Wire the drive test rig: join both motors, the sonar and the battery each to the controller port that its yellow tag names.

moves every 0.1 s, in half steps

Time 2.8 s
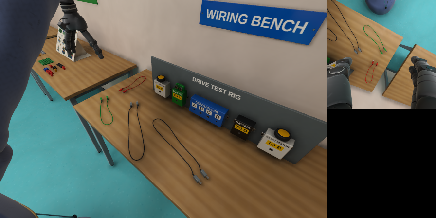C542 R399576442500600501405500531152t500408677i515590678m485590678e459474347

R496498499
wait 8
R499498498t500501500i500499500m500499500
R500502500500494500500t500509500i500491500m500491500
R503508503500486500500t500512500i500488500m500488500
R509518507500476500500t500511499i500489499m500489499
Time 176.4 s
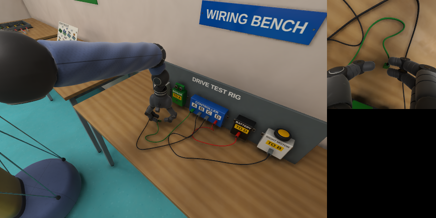C542 R496650394500600500403500524029t500473659i515525660m485525660e435528310

R515512500501502498500
R502516499
R495518496
R493518494e503510505
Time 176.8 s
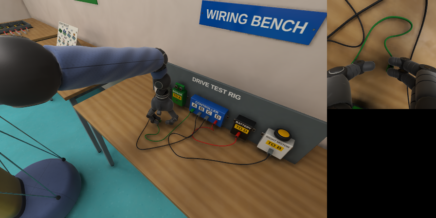C542 R497654393500600500403500524029t500473659i515525660m485525660e436531310

R494518492
R494516492
R495510494
R497504497
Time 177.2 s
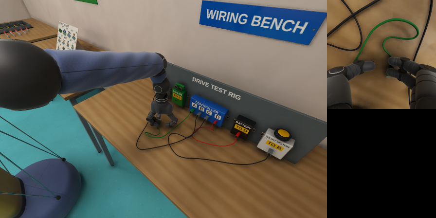C542 R497658392500600500403500524029t500473659i515525660m485525660e436532309

hold
R498498501
R498488501
R495476503m500501501
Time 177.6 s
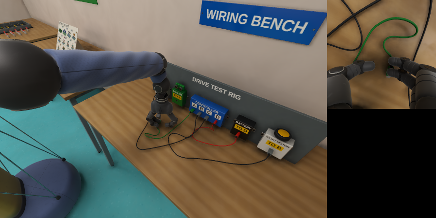C542 R497657392500600500403500524029t500473659i515525660m485525660e436532309

R485470508500494500500
R475472514500490500500
R470484516500488500500
R471498515500488500500
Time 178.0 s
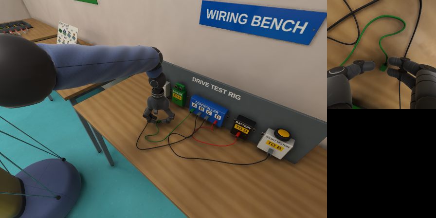C542 R493653394500600501402500518029t500473659i515525660m485525660e435529308

R481502509499492502500
hold
hold
hold
hold
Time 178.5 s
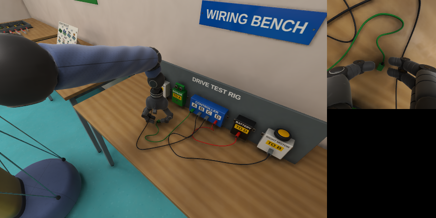C542 R491654396500600500401499515029t500473659i515525660m485525660e435529309

hold
R499496502494500500500
R500496506488500505500
R499496512481500509500
